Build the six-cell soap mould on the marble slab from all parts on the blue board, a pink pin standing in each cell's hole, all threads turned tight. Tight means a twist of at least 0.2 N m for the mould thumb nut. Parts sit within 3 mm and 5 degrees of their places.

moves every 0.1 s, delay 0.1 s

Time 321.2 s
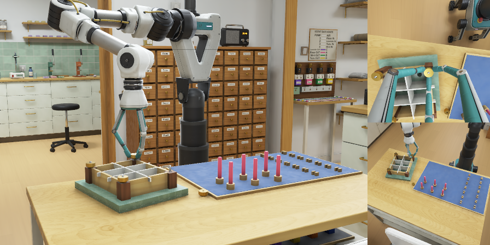C509 R461576567500600500600500496022t500483699i515508699m485509699e397464621

R500498502500569500500
R500498501500568500500i483493494
R500498501500568500500
R500498501500568500500
R500498502500568500500
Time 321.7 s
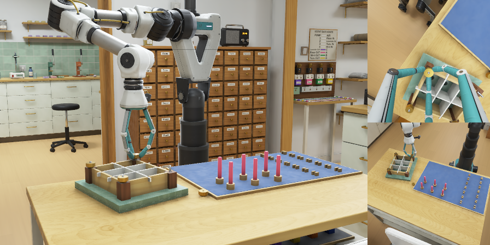C509 R461576567500600500548500412022t500483699i514509699m485509699e397464621

R500498502500568500500
R500498502500568500500
R500498502500568500500
R500499502500568500500
R500498502500568500500
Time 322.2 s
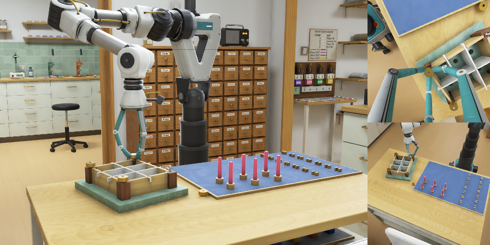C509 R462576567500600500449500414022t500483699i514509699m485509699e397464621

R500498502500569500500
R500498502500565500500e498504501
R500498502500545500500
R500498502500523500500
hold
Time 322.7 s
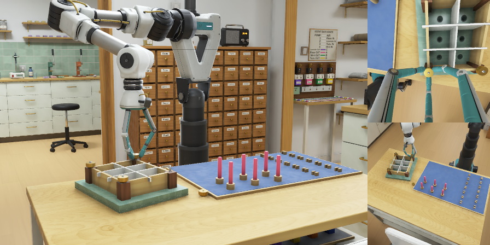C509 R461576567500600500400500493022t500483699i514509699m485509699e397465621

hold
hold
R500498502500496500500t500508498i487494496m512493496
R500498502500492500500t500503499i496498499m504498499
R500498502500490500500t500499500i501500500m499500500
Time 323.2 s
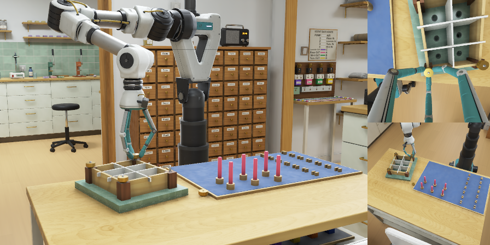C509 R461576567500600500400500497022t500482699i514509699m485508699e397465621

R500498502500487500500t500499500i501501500m499501500
R501499502499471500500t500498500i501501500m499502500
R501499501499452500500t500498500i502501500m498502500
R501499501500438500500t500495500i505502500m496503500
R501498501500433500500i505502500m496502500
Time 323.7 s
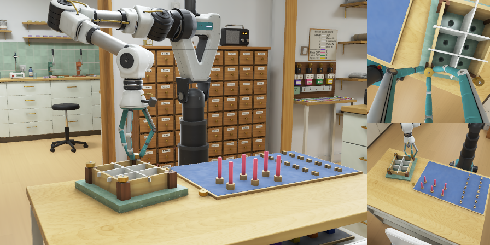C509 R461576567500600500411500455029t500479699i517511699m482510699e397465621

R501498501500431500500m497502500
R500499502500431500500
R500498502500431500500
R500498501500431500500t500499500m499500500
R500498501500431500500
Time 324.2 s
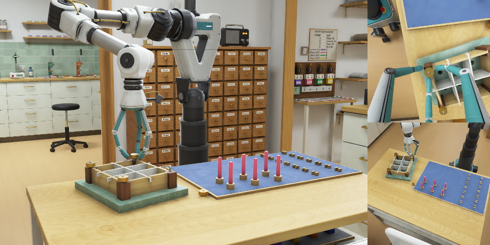C509 R461576567500600500493500400037t500475699i522513699m479513699e397465621

R500499501500431500500
R501499501500431500500
R501499501500431500500
R500499502500431500500
R500499502500432500500
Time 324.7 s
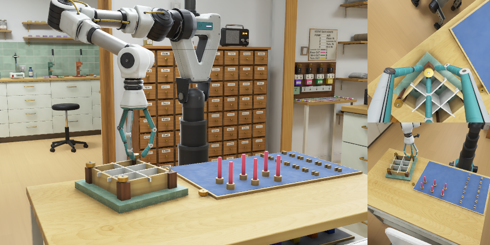C509 R461576567500600500583500444038t500474699i522513699m478512699e398464621

R500498501500432500500
R501498501500431500500
R500499501500431500500
R500499502500431500500e498503501
R500498501500431500500
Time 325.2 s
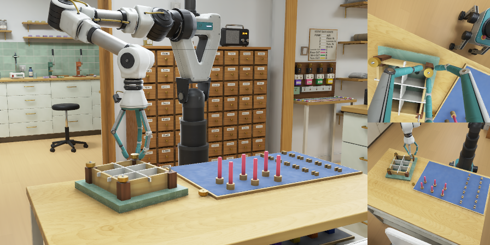C509 R461576567500600501590500544038t500474699i522513699m478512699e398464621

R501498501500431499500
R501499501500431500500
R501499502500432500500
R500499502499432500500
R500498502500431500500
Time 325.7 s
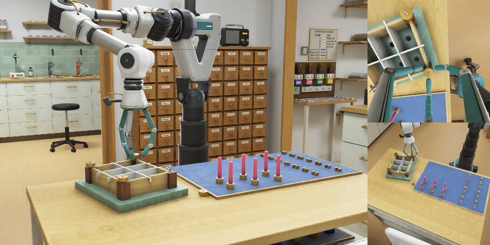C509 R461576567500600501508499600038t500474699i522513699m478512699e398465621

R500498501500431500500
R500498501500435500500
R500499501500455499500
R500498501500477499500
R501499501500493500500
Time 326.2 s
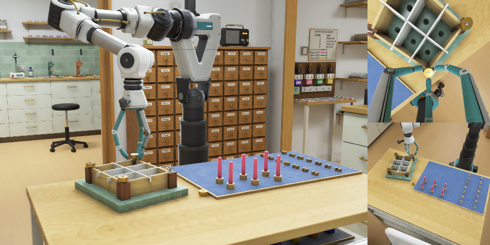C509 R461576567500600500427500568038t500474699i522513699m478512699e398464621

R501499501
hold
Rt500502500i498498500m502499500
Rt500507500i493495500m507496500
Rt500503500i499499500m501500500
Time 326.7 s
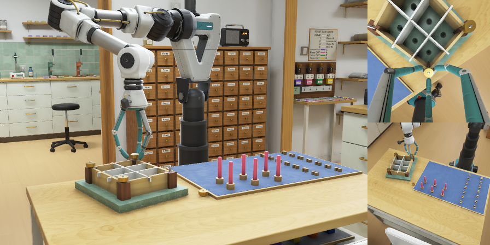C509 R461576567500600501425499566036t500476699i521512699m479512699e398464621

Rt500504499i494497498m506497498
Rt500501500i498499500m501499500
Rt500503501i497498501m503498501
Ri502501501m497501501
Rt500501500i499499500m501500500
Rt500505498i492495497m507496498
Rt500509496i486492495m513493495
R500498502500501500500t500506498i490494497m509495497
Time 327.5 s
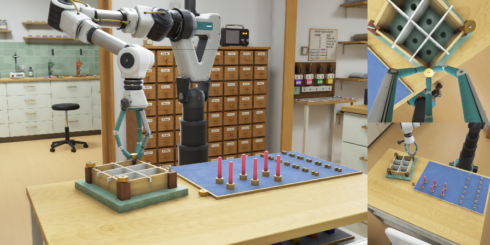C509 R461576567500600501425499566024t500482699i516509699m484509699e398464621

R500498502500509500500t500507498i490494497m510495497
R501498501499521500500t500508498i489493496m510495497
R501498501499539500500
R501498501500554500500m509493497
R500498501500564500500i488495496
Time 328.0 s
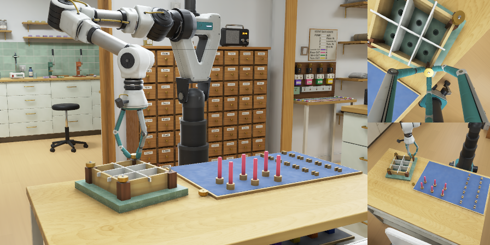C509 R462576567500600500448500586023t500482699i516508699m485510699e398464621

R500498501500567500500
R500498501500568500500
R500498501500568500500i487494496m510492496
R500499501500568500500
R501498502500568500500
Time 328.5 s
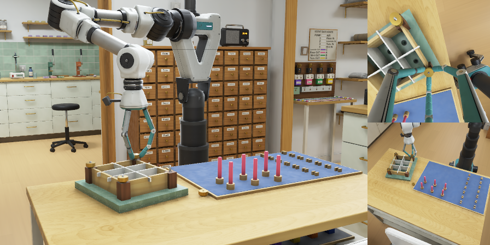C509 R461576567500600500545499589022t500482699i516508699m485509699e398464621

R501498501500568501500
R500498501500568500500t500509497i486494495m511491495e499505500
R500499501500568500500t500508498i487494496m510492496
R500498502500568500500t500507498i488495496m509492497
R500498502500569500500t500508498i487494495m509492496
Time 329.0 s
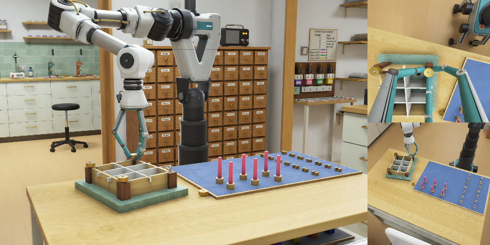C509 R462576567500600500600500507022t500482699i516508699m485509699e397465621

R500498502500569501500t500509497i485493494m511491495
R500499501500568500500t500508498i487494496m510492496
R500499501500568500500t500509497i486493495m512491495
R500498501500568500500t500508498i487494496m510492496
R500498502500568500500
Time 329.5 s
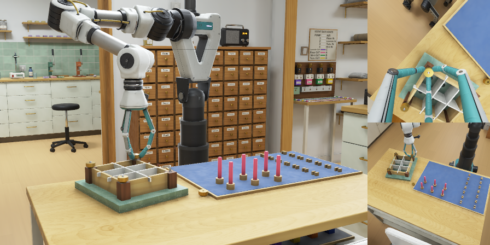C509 R461576567500600500557500418022t500482699i515508699m485508699e397465621

R501498502500568500500t500509497i485493494m511491495
R500498502500568500500t500511497i484492494m513490495
R500498502500568500500t500509497i485493494m512491495
R500498502500568500500t500510497i484492494m513490495
R501498502500568500500t500507498i488495496m509492496
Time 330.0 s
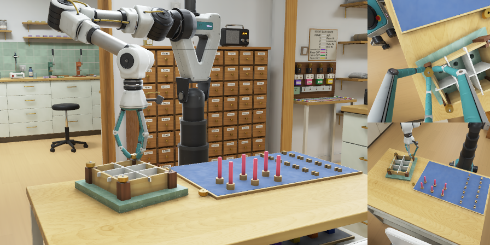C509 R461576567500600500458500409022t500482699i515508699m485508699e397465621

R501498502500568500500t500508497i487494495m511491495
R501498502500568500500t500508498m510492496
R501498502500565500500t500509497i486493494m512491495
R501498501500546500500t500507498i487494495m510492496
Rt500509498i486493495m511491496
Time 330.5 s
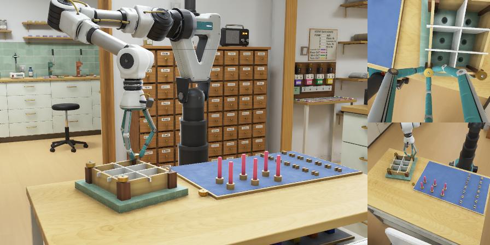C509 R461576567500600500401500487022t500482699i515508699m485508699e397464621

Rt500507498i487494496m510492496
Ri488494496m509492496
hold
Rt500505498i491495497m507494497
R501498502500496500500t500502499i497498499m503498499
R501498502500493500500t500499500i501500500m500501500
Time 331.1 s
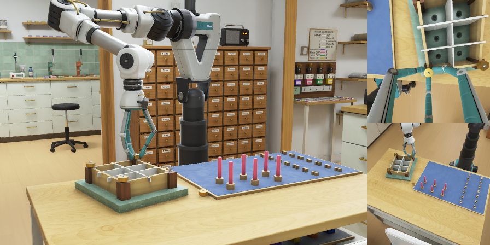C509 R461576567500600500400500498023t500482698i515509699m484509699e397464621

R501498502500491500500t500499500i501501500m499501500
R500498501500487500500t500498500i501501500m498501500
R500498501499471500500t500497500i502500500
R500499501499452500500t500496501i504502500m496502500
R500499502500438500500t500496501i504502500
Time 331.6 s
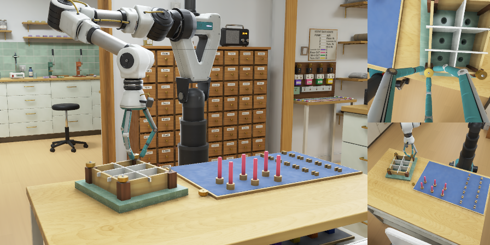C509 R462576567500600500404500472029t500479699i518510699m482510699e398464621

R500499502500433500500i503502500e499504500
R500499502500431500500t500498500
R500499501500431500500m499501500
R500499502500431500500
R500499501500431500500
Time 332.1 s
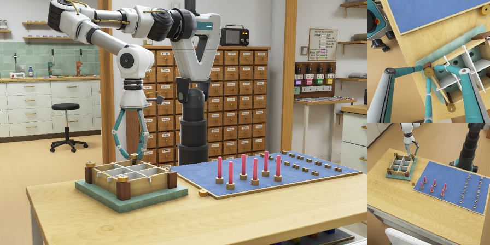C509 R462576567500600500473500404037t500475699i522512699m478512699e397465621

R500498501500431500500
R500498501499432500500
R500498501500432500500
R501499502500431500500
R501499501500431500500
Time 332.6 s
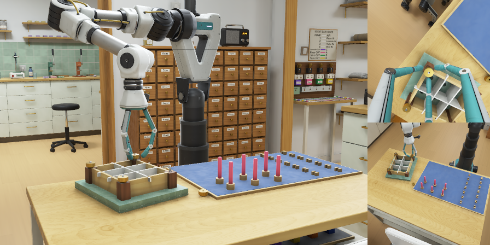C509 R461576567500600500569500428038t500475699i522512699m478513699e397464621

R501499501500431500500
R500498501500431500500
R500499502500431500500
R500498502500432500500
R500498502499432500500
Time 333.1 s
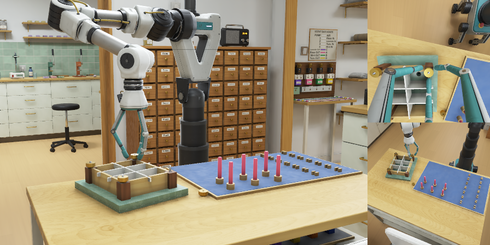C509 R461576567500600501597500524038t500475699i522512699m478513699e398464621

R500498501499431500500
R500499501500431500500
R501499501500431500500
R501499501500432500500e499504500
R501499502500431500500
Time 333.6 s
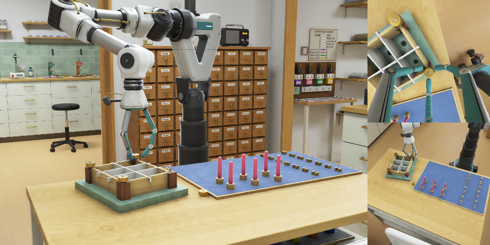C509 R461576567500600500528500596038t500475699i522512699m478513699e398464621

R501498502500431500500
R500499502500431500500
R500498501500435500500
R500498501500455500500
R500499501500477500500
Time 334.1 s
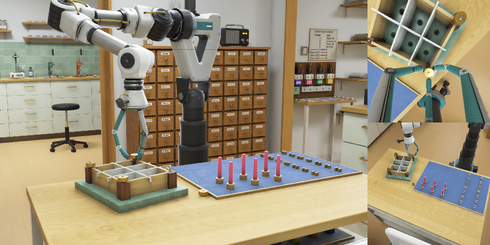C509 R462576567500600500433500574038t500475699i522512699m478513699e398465621

hold
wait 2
Rt500503500i498499500m502499500
Rt500508500i493496500m507496500
Rt500501500i498499500m501499500
Rt500505498i493496498m507496498
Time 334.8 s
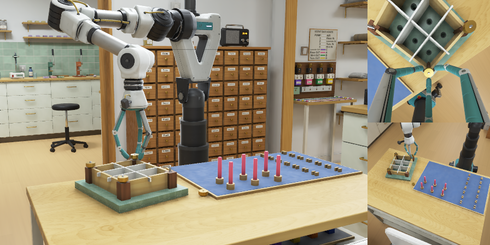C509 R461576567500600500425500566032t500478699i519511699m480512699e398465621

Rt500502500i498499500m501499500
Ri497498501m503498501
Rt500499500i499499500m501500500
Rt500504498i492496497m508496497
Rt500510496i485492494m514492494
Rt500511496i484491493m515491494
R500498502500501500500
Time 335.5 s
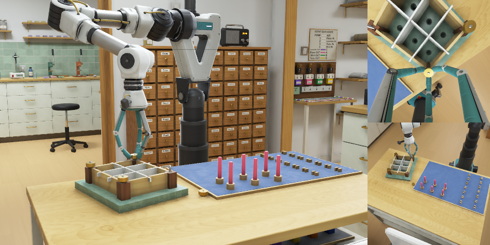C509 R461576567500600500425499566022t500483698i515508699m485509698e398465621

R500498502500509500500t500510497
R500498502500521500500
R501498502500539500500
R501498501499554500500
R501498501499564500500
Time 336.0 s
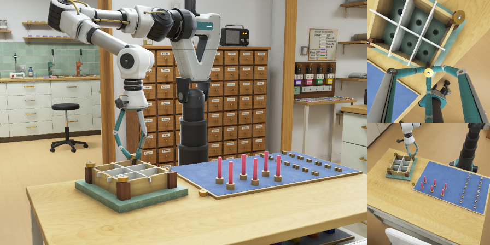C509 R461576567500600501448499586022t500483698i515508698m485509698e398464621

R500498501500567500500
R500498501500568500500
R500498501500568500500
R501498501500568500500i484493494
R500498501500568500500
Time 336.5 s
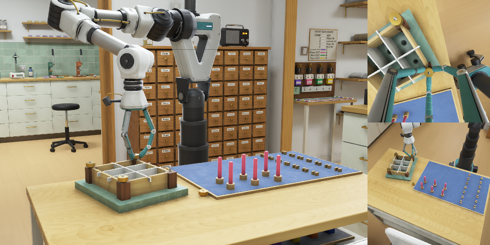C509 R461576567500600500545500589022t500483698i515508699m485509698e398464621

R500498501500569500500
R500498501500569501500
R501498501500568501500
R501498501500568500500
R500498501500568500500e498503501
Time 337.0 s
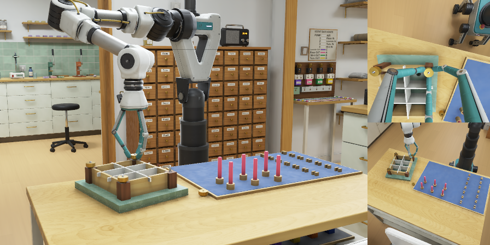C509 R461576567500600500600500507022t500483698i515508699m485509698e398464621

R500498501500568500500
R500498501500568500500
R500498502500568500500
R500498502500568500500
R500498502500568500500
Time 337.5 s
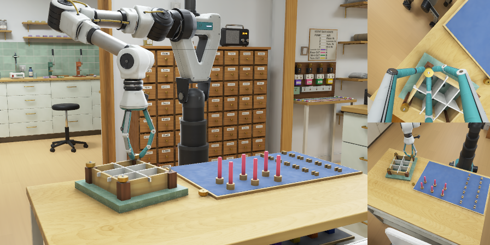C509 R461576567500600500557500418022t500483698i515508699m485509698e397465621

R500498501500568500500
R500498501500568501500
R500498501500569501500
R500498502500569500500
R500498502500568500500
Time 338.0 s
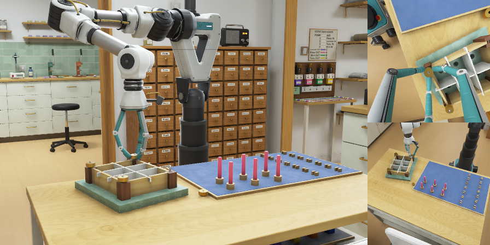C509 R461576567500600501458500409022t500483698i515508699m485509698e398465621

R500498502500568500500
R500498501500568500500
R501498502500564500500i483494494m513491495
R500498502499545500500
R501498502500523501500
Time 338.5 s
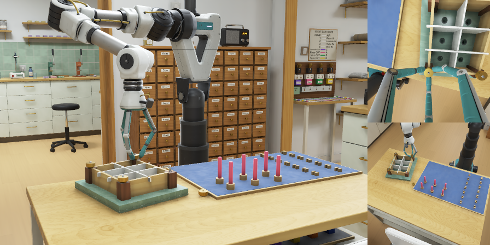C509 R461576567500600501401500486022t500483698i515509699m485509698e398464621

hold
R501498502500502500500
R500498502i485492494m515491494
hold
hold
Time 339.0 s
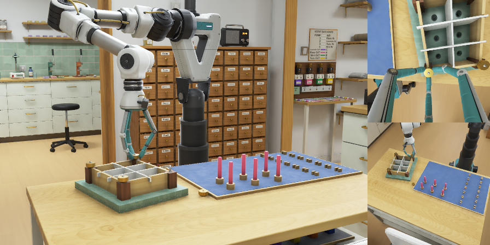C509 R461576567500600500400500499022t500483698i515509699m485508698e398464621

R500498502500496500500t500507498i488494496m511494496
R500498502500492500500t500502499i496498499m504498499
R501498502500490500500t500499500i501500500m499500500
R501498501500487500500t500499500i501501500m499501500
R501498501500471500500t500499500i501501500m499502500
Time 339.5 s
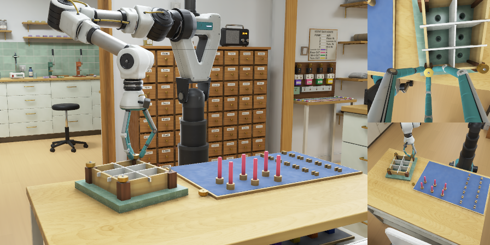C509 R461576567500600500400500490025t500481698i516510699m484508699e398464621

R500498501500452500500t500498500i502500500m498502500
R500499501500437500500t500497500i503501500m498502500
R500499501500432500500m498501500e498503501
R501499501500431500500t500498501i503502500m498501500
R501498501500431500500t500498501m498501500
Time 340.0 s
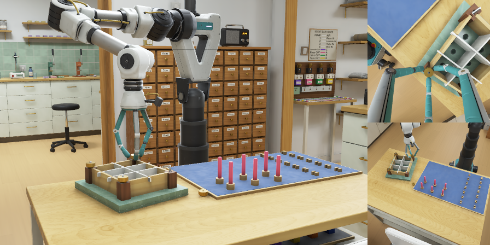C509 R461576567500600501437500423031t500478698i519511699m481511699e398465621

R500498502500431500500t500498501i502501500m498501501
R500499502500431500500t500498501m498501501
R500499501500432499500
R501498501500432499500t500499500
R500498501500431500500
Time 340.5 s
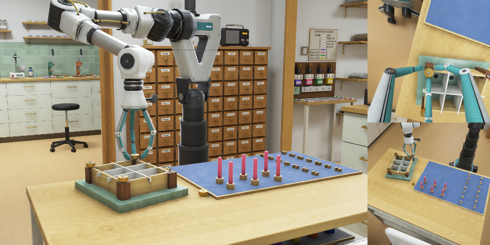C509 R462576567500600500535500406037t500475700i521512699m478512700e398465621

R500498502500431500500
R500499501500431500500
R501499501500431500500
R500499501500431500500
R500499502499431500500
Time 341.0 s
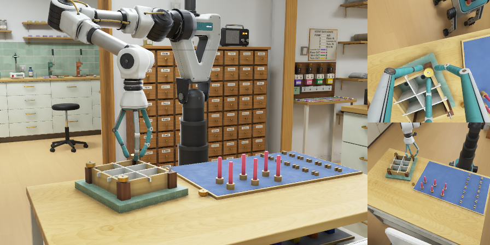C509 R461576567500600501599500483037t500475699i521512699m478512700e398464621

R500498502499431500500
R501498502500431500500
R501498501500431500500e499503500
R501499501500432500500
R500499501500432500500
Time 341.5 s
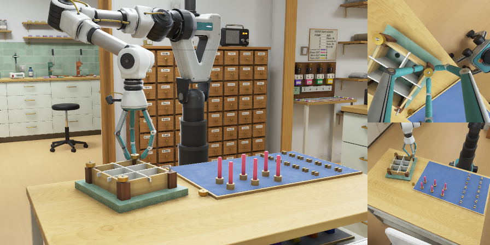C509 R462576567500600500564500577037t500475699i521512699m478512700e398464621

R500499502500431500500
R500499502500431500500
R500498501500431500500
R500498501500431500500
R500498501500435500500
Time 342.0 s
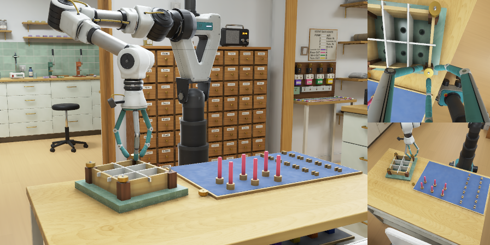C509 R461576567500600500466499594037t500475699i521512699m478512700e398464621

R501499502500454500500
hold
hold
hold
R500499501
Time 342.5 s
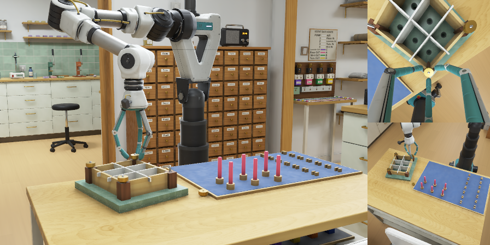C509 R462576567500600500424499565037t500475699i521512699m478512700e398464621

Rt500502500i498499500m503499500
Rt500505500i496498500m505498500
hold
Rt500504500i497498500m504497500
Rt500504500i497498500m504497500
Rt500505500i497498500m504497500
Rt500499500i496498500m500500499
Rt500503499i496498499m505497498
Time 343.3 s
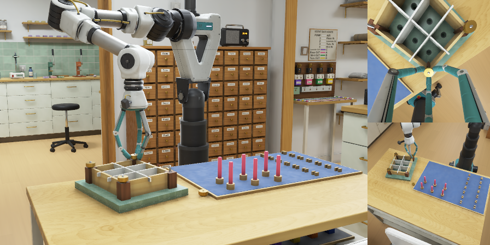C509 R461576567500600500425499566026t500480700i516509700m484510700e398464621

Rt500509497i490494496m512493495
Rt500511497i489493496m514492496
R501498501500501500500
R501498501500509500500
R501498500500521500500m512492496
R500498501499538500500
R500499501499553500500
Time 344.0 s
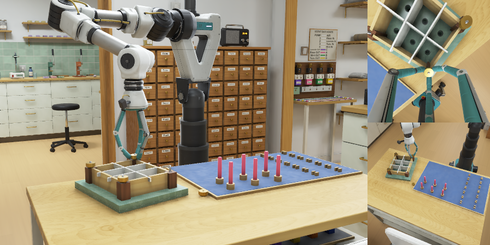C509 R462576567500600501435499576023t500483699i516508699m486510700e398464621

R500499501499562500500i488495496m511490495
R500499501500565500500
R500498501500565500500t500509497i486495495m512489495
R500498501500566500500i487495495m511490495
R500499501500566500500
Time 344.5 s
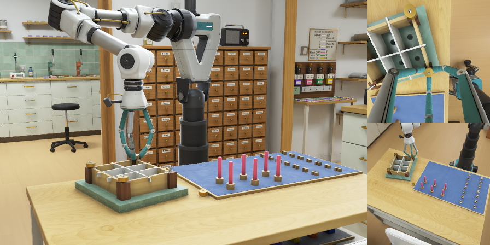C509 R462576567500600500522500598022t500483699i516509699m486509700e398464621

R500499501500566500500e499504500
R500498501500566500500
R501498501500566500500
R500499501500566500500
R501499501500565500500t500510497i485493495m513488495
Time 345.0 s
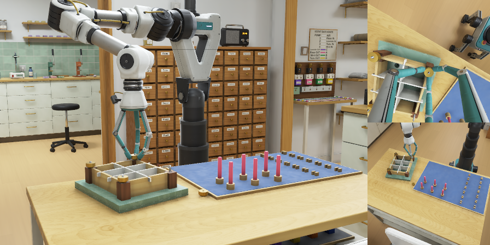C509 R461576567500600500594500534022t500483699i516509699m486509699e398465621

R500498501500565500500t500508497i488495496m511490496
R501498501500566500500t500509497i487495495
R500499501500566500500i487495496m510491496
R501499501500566500500
R500498501500566500500m511490495
